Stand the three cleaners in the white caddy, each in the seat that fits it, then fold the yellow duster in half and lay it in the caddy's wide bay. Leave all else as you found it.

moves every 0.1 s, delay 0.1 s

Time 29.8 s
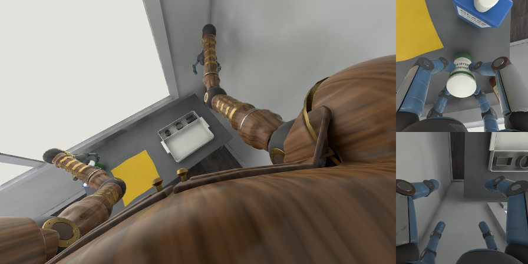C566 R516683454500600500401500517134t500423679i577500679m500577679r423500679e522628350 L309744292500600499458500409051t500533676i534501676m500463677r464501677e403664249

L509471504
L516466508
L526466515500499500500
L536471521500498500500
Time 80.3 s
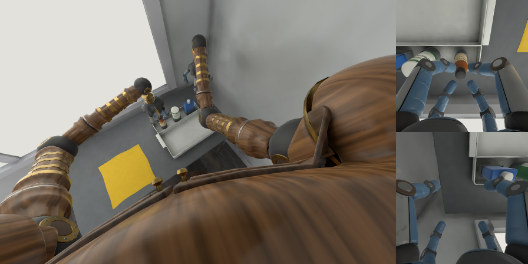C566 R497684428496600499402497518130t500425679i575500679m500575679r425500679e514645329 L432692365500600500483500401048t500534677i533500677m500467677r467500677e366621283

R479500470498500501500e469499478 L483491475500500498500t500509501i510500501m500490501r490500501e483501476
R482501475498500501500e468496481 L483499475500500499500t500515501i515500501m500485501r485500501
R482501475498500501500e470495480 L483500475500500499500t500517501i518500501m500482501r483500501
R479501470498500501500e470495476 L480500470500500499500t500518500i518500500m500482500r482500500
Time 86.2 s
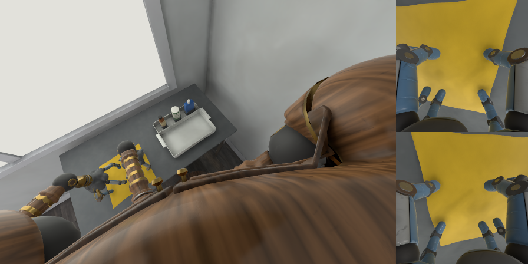C566 R396728290480597487404483523130t500425679i575500679m500575679r425501679e473627223 L364728269520597513482517403129t500574679i575500679m500425679r427499678e345598176

R501505502t500513499i482500498m500481498r519499499 L499505500501501498500t500487499i482500498m500518498r519501499
R501506503t500522497i471500495m500471495r531499495 L498506501t500479497i472500495m500528495r530502495
R500507503t500525496i471500494m500471494r533498494 L499506502t500476496i471500494m500529494r533502494
R499506504t500524497i480500496m500480496r522499496 L498506504t500479497i482500496m500518496r520501496
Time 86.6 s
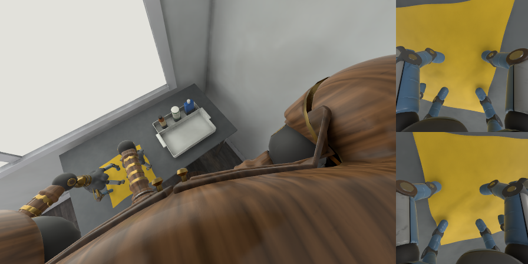C566 R397728290481597486404484523107t500431678i558500677m500558677r441501677e473627224 L363728268520597512481516403106t500567678i558500677m500442677r442499677e345598177

R500505504t500495502i516500504m500516504r484500504 L498504503t500507503i515500504m500485504r484500504
R501502504500500502500t500485504 L499502502t500516505i522500506m500478506r477500506
R502502504t500489505i512500504m500512504r488500504 L498502502t500511505i513500504m500487504r486500504
R503505504t500485504i505500501m500505501r488500503 L496505500t500515504i505500501m500495501r487500503
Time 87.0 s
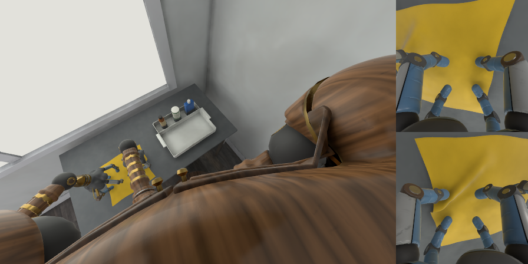C566 R396729292480597486404483523089t500447677i556500678m500556678r449500677e473627225 L363729269522597512481516403090t500553677i556500678m500444678r450500676e345598178

R503506505t500488503i498500500m500499500r491500502 L495506500501501500500t500513504i498500500m500502500r490499503
R503507506t500487503r490500502 L494506500501501500500t500514503r489500503
R504507507t500494502i497500500m500497500r494500502 L493507500t500506502i497500500m500503500r494500502
R505507508t500500501i496500499m500495499r501500501 L492507500t500499500i495500499m500504499r500500501
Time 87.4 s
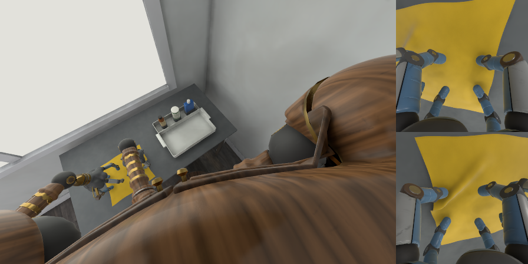C566 R395729292480597485404483524093t500446678i559500679m500559679r447500677e471627226 L361729270522597512482516403094t500555678i559500679m500441679r448500677e343598180

R505507508t500506499i489500498m500489498r508500499 L492507500t500493499i488500498m500512498r508500499
R504507509t500513497i480500495m500480495r518499496 L493507501t500486496i479500494m500521494r517501495
R502507508t500519494i472500491m500473491r525498491 L495506502t500481495i473500491m500527491r523502492
R501505506t500517495i477500492m500477492r523499492 L496505503t500483496i478500493m500522493r521501493
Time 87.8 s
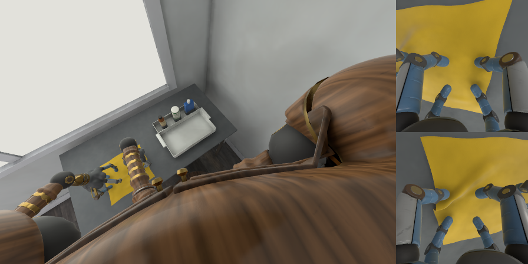C566 R397729294480597485404484524076t500452677i548500677m500548677r455501676e471628227 L359729270522597511482515403076t500548676i547500677m500452677r457499676e343598180

R501503504t500514497i484500495m500484495r516500495 L498503503t500487497i486500496m500514496r514500496
R502500503t500505501i496500501m500496501r504500501 L499500501t500495501i496500501m500504501r505500501
R502500502t500500503i502500504m500502504r497500504 L499500500t500499502i502500503m500498503r499500503
R502500502t500495503i507500505m500507505r492500505 L499500500t500504504i507500505m500493505r493500505
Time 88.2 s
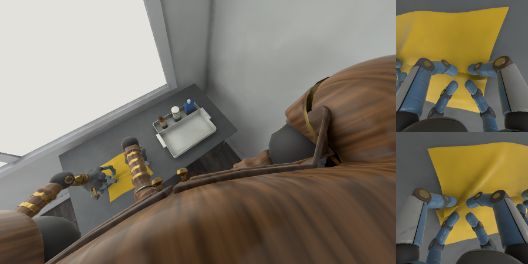C566 R398731296479597486404483523035t500470672i525500670m500525670r478500670e473629227 L359731270522597512481516403036t500530672i526500670m500474670r477500670e345598179

R502501503t500491504i511500505m500511505r487500506 L498501500t500509505i510500506m500490506r487500506
R502501504t500488505i513500505m500513505r485500506 L497501500t500512505i512500505m500488505r484500506
R503502505t500489505i508500504m500508504r491500504 L496502500t500510505i507500504m500492504r491500505
R503503505t500496503i496500500m500497500r500500502 L495503500t500510505m500497502r490500505
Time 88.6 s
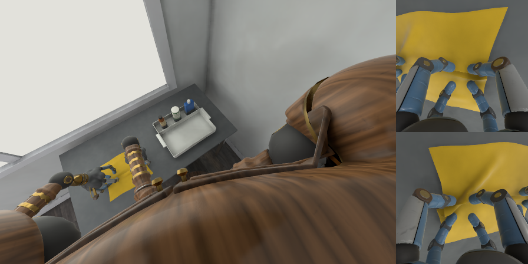C566 R397730297479597486404482523048t500468674i536500677m500536676r469500675e472629228 L357731271522597513481517403047t500531674i536500677m500464677r469500675e344598180

R503504505t500503500i484500494m500484494r509500497 L495504500t500506503i497500499m500503499r496500502
R503505506t500509497i475500489m500475489r518500492 L494504500t500498500i486500494m500514494r506500498
R502504506500499500500t500511496i477500489m500477489r520499490 L494505500t500491497i476500489m500523490r515501493
R501503505t500509497i485500494m500486494r514500494 L494504501t500489496i476500489m500523489r518501491
